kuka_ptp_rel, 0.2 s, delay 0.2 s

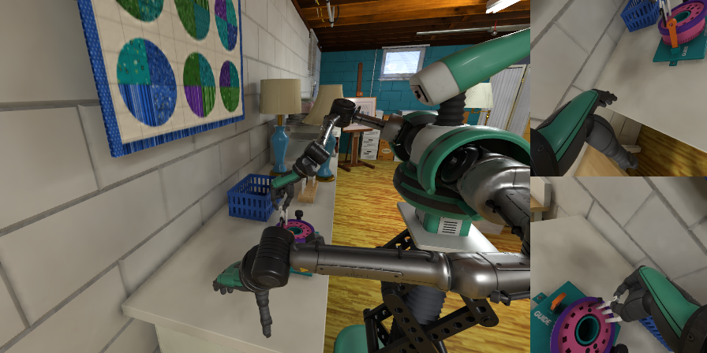R joints 110 14 -110 103 63 -67 89, 471 73 171, 4 -2 -100, 99 17 4, 1, tips 15 36 124, 16 57 126, 7 45 63, -10 43 56, -22 42 51. L joints 30 90 -36 92 116 -54 -48, 445 456 136, 0 1 -100, -77 63 1, 96, tips 15 17 120, 21 -111 122, 4 -112 123, -12 -112 118, -28 -109 99. Torso joints 355. Base. Camera 303 800 548, 28 -90 -34, -96 -29 -1

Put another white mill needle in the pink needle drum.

R: PTP_REL {A1 -1.03, A2 -0.14, A3 -0.65, A4 0.00, A5 -1.42, A6 0.32, A7 0.87}
R: GRIP(0.0)
L: PTP_REL {A1 -0.03, A2 0.11, A3 -0.03, A4 0.08, A5 0.10, A6 0.08, A7 -0.03}
